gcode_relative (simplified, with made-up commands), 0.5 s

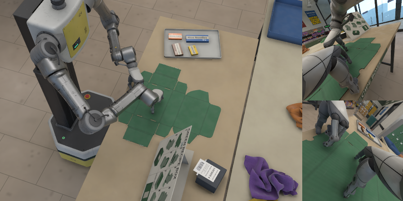R 554 -16 13, 5 0 -100, 0 100 0, 77, tips 9 -12 132, 15 115 133, 6 47 80, -10 44 71. L 408 14 13, 3 -38 -92, -82 51 -24, 34, tips 14 -14 122, 16 -83 124, 7 -47 80, -11 -43 72. Base. Camera 905 -1062 1713, -19 52 -83, 94 35 1

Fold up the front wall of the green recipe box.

T1 G91 G1 X-0.2 Y0.2 Z-0.4 A0.0 B0.0 C0.0 S61.7
T1 M100 (thumb) 0.0 0.5 -1.2
T1 M100 (index) 1.2 -3.0 0.8
T2 G91 G1 X8.9 Y0.2 Z32.9 A0.0 B0.0 C0.0 S19.4
T2 M100 (thumb) 1.0 -4.8 -0.3
